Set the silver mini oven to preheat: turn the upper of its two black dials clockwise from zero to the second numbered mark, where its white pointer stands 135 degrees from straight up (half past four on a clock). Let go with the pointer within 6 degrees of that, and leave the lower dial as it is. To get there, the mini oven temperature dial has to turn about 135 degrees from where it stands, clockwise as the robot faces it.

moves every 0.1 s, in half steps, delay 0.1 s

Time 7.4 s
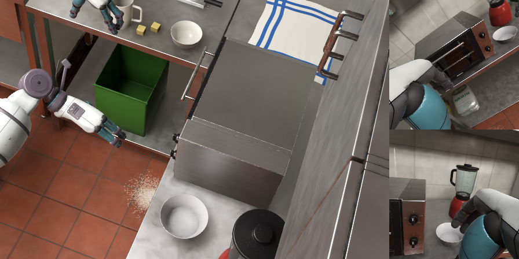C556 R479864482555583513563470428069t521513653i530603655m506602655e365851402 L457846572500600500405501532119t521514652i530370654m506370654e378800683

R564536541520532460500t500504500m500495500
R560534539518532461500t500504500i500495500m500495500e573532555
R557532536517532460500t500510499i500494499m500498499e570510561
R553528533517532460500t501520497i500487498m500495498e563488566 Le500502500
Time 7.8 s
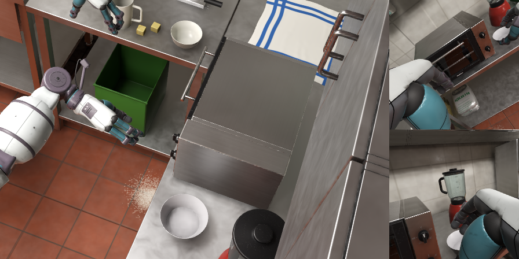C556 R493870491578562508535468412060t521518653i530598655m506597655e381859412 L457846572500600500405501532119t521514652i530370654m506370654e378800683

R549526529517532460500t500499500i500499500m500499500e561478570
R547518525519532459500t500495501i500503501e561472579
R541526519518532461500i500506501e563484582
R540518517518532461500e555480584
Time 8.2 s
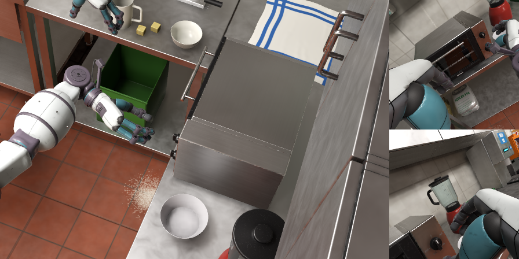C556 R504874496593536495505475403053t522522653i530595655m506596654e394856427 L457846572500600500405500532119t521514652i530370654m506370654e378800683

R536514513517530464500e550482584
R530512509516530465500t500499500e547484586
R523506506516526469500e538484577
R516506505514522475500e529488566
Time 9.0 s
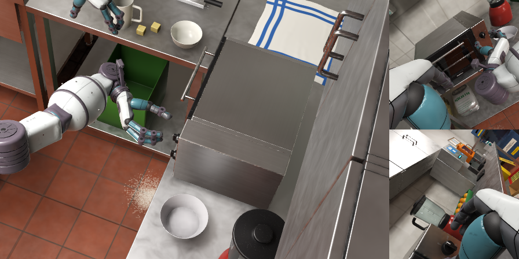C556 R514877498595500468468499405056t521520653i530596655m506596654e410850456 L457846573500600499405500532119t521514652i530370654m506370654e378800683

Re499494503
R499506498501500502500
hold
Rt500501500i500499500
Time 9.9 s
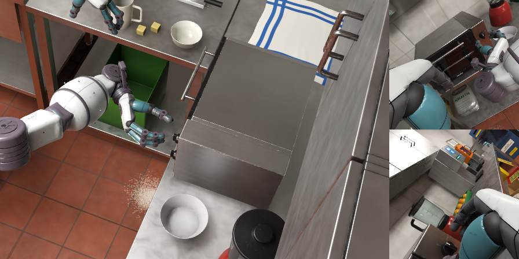C556 R516877496594500467467500406047t522524653i530591655m506592654e410848457 L457846572500600499405501532119t521514652i530370654m506370654e378800683

R521504485t500504500i500494500m500495500e499482512
R519498488t500504500i500494500m500495500e499482512
R513502491t500504500i500494500m500495500e498484510
R510500497t500505500i500494500m500495500e499490507
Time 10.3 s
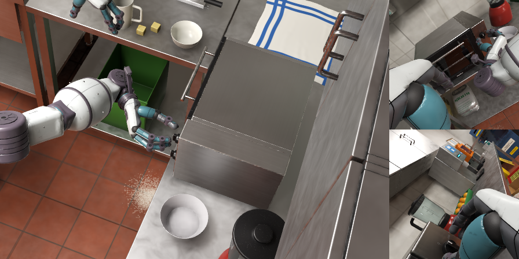C556 R520879492594500467467500406036t522529653i530585655m506586654e410844460 L457846572500600499405501532119t521514652i530370654m506370654e378800683

Rt500505500i500494500m500495500e499496503
R500500500t499505500i500494500m500495500
Rt499505500i500494500m500495500
Rt500505500i500494500m500495500
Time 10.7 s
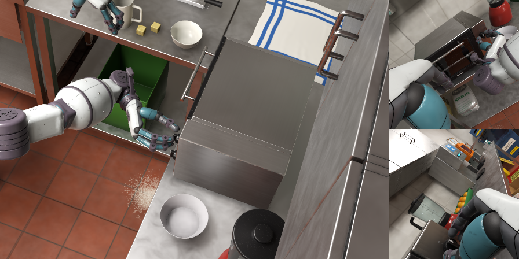C556 R521879492594500467467500406024t522534654i530577655m506579654e410843461 L457846572500600499405501532119t521514652i530370654m506370654e378801683

Rt500505500i500494500m500495500
Rt500506500i500494500m500495500
Rt500506500i500499499m500495500
Rt500506500m500495500
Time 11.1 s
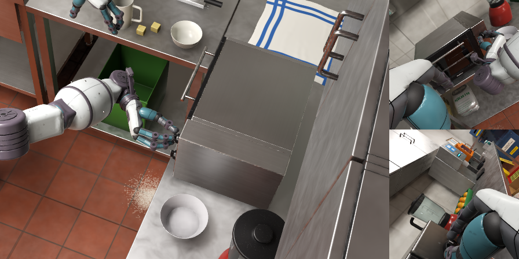C556 R521879491594500467467500406012t521540654i530572656m506573654e410842461 L457846572500600499405501532119t521514652i530370654m506370654e378800683

Rt500506500i500500499m499500500
Rt500506500m500501500
Rt500505498i500496499m500497499
Rt501513495i500489496m501492497
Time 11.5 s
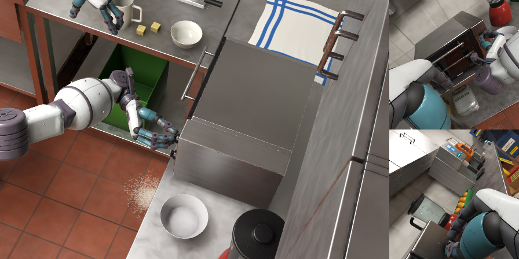C556 R521879491594500467467500406006t522546654i530573655m505572655e410842461 L457846572500600499405501532119t521514652i530370654m506370654e378801683

Rt502520491i500484494m501489495
Rt502521491i499484494
Rt502522492
Rt502521492
R501500502512500496500e497488504
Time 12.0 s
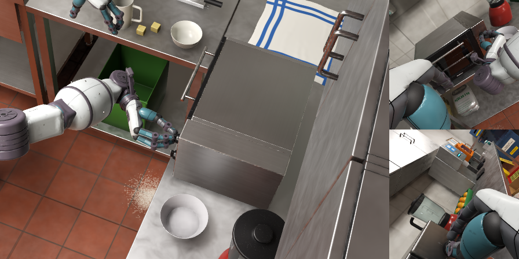C556 R521879491594500467467500406003t522548653i529570654m506571654e410842461 L457846572500600499405501532119t521514652i530370654m506370654e378801683

R500500500527500491500e494480501
R500500500542500485500
R500502500556500482500
R499502498561498480500
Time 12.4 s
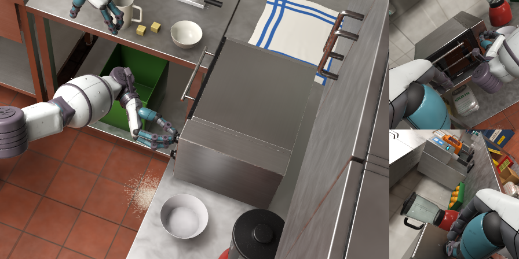C556 R521878491594499467468518407003t521548653i529570654m506571655e409841460 L457846572500600499405501532119t521514652i530370654m506370654e378800683

R499502498561498480500
R500502500561500480500
R501502502561500480500
R501502502561498480500e484534452
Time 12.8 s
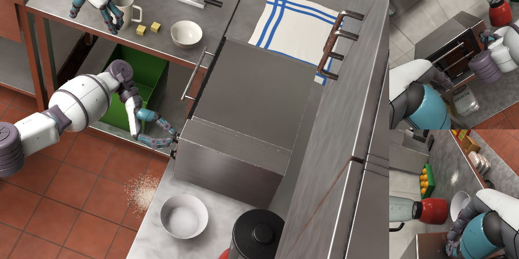C556 R521879490594500466474562426002t522548653i529571654m506571654e407848450 L457846572500600499405501532119t521514652i530370654m506370654e378800684

R500502500561498480500
R501502502561498480500
R501502502561498480500
R504500500561498478500t501514495i500488495m500492497e477546451
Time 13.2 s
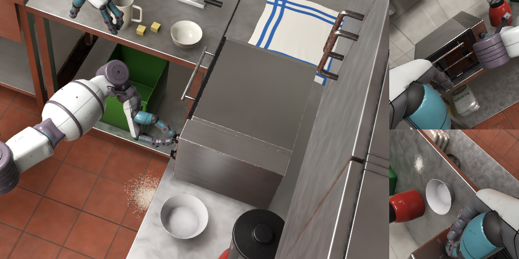C556 R520879490594500466486591461000t522550652i529570654m506570654e403857440 L457846572500600499405501532119t521514652i530370654m506370654e378800684

R507500496561498478500t501507497i501492497m500497499
R508500498562498477500
R508500498562498477500t501509497i500491497m500497499
R507500496561498478500t500504499i499494498m500498500e468558456
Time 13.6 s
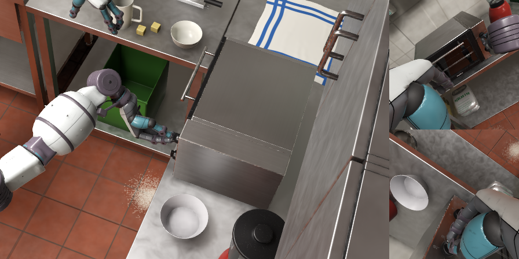C556 R520880491594501466501600506000t523555650i530568653m506567653e398868430 L457846572501600499405501532119t521514652i530370654m506370654e378800684

R509500495561498478500t499500500i499497499m500500501e468560460
R509500495557498480500t499497501i500499500m500501501e472562467
R509502495553500480500e472566472
R509502495543500482500
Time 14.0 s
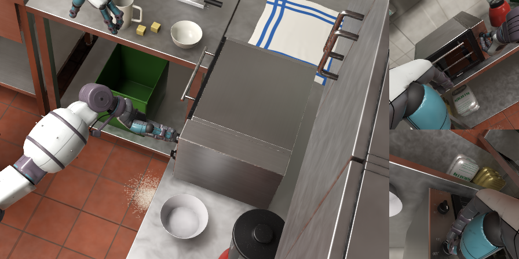C556 R520880491594501467516586548000t522554651i529569654m506567653e392881422 L457846573500600499405501532119t521514652i530370654m506370654e378800684

R506502495531498486500
R506502495518498491500
R506502495507500496500
hold
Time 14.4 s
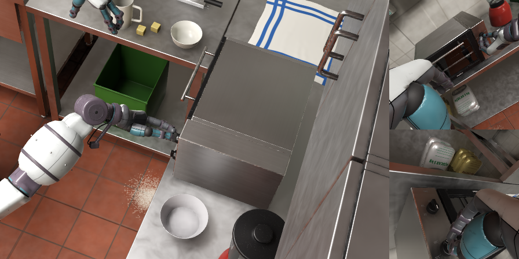C556 R520880491594500467523569568000t522553651i530569654m506568654e388891419 L457846572500600499405501532119t521514652i530370654m506370654e378800683

R507502496
hold
R504502495t500494501i500503500m500504500
R501500497t500479503i500514502m499517502
R500500500t499462503i500529501m499532501
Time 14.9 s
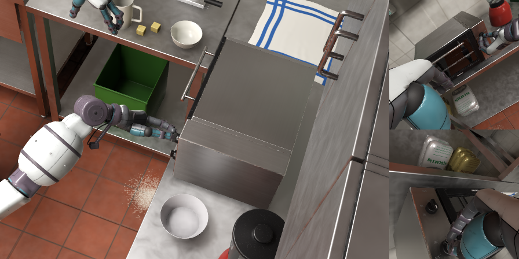C556 R520880491594500467524569569000t522550652i530570654m506570654e388891419 L457846572500600499405501532119t521514652i530370654m506370654e378800683

Rt500466501i500532500m500526500
R493502504t500476499i500522499
R482502505i500511499m500510499
R469502509m500507500
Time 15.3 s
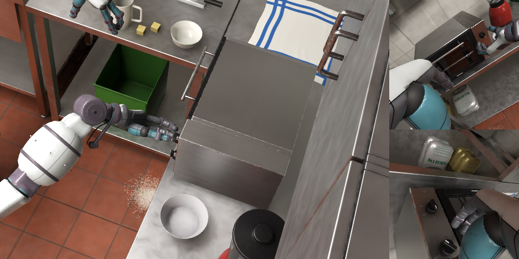C556 R519880492594500467524569568068t521513653i530603655m506599655e388891419 L457846572500600499405501532119t521514652i530370654m506370654e378800683

R456500516e486502485
R447500519e485498483
R440498520500500500500e486498485
R440500520e487502489
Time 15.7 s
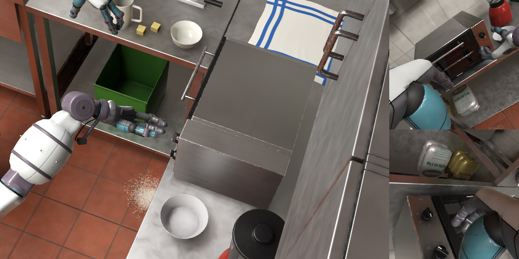C556 R509880495594500467524569568075t521510653i530605654m506605655e386892416 L457846572500600499405500532119t521514652i530370654m506370654e378800683

R445500519e488504490
R455500517e491504491
R466500513e495502496
R480500506e496500497
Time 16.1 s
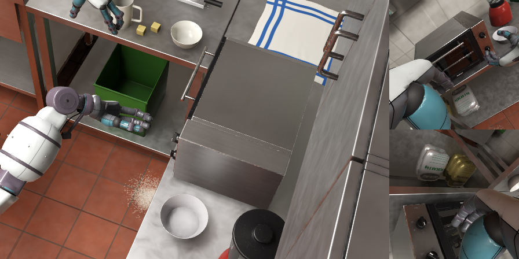C556 R498880499594500467524569568075t521510653i530605654m506605655e383892414 L457846572500600499405501532119t521514652i530370654m506370654e378800683

R492500502
hold
hold
hold
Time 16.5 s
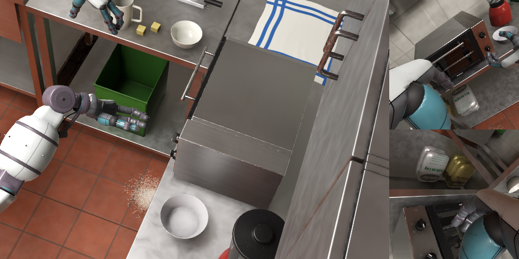C556 R496880499594500467524569568075t521510653i530605654m506605655e382893414 L457846572500600499405501532119t521514652i530370654m506370654e378800683

hold
hold
hold
hold
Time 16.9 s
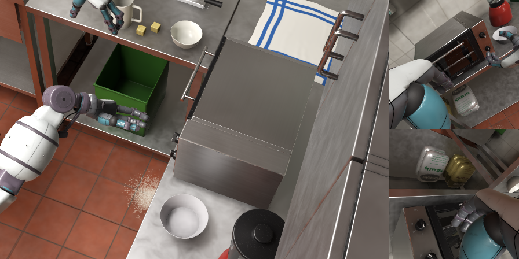C556 R496880499594500467524569568075t521510653i530605654m506605655e382893414 L457846572500600499405501532119t521514652i530370654m506370654e378800683

hold
hold
hold
hold
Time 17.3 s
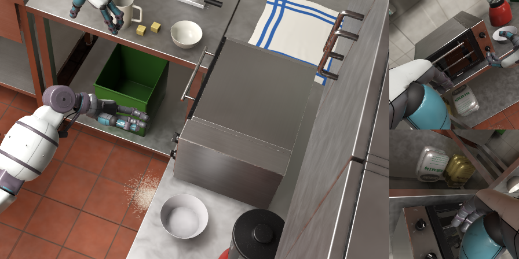C556 R496880499594500467524569568075t521510653i530605654m506605655e382893414 L457846572500600499405501532119t521514652i530370654m506370654e378800683

done
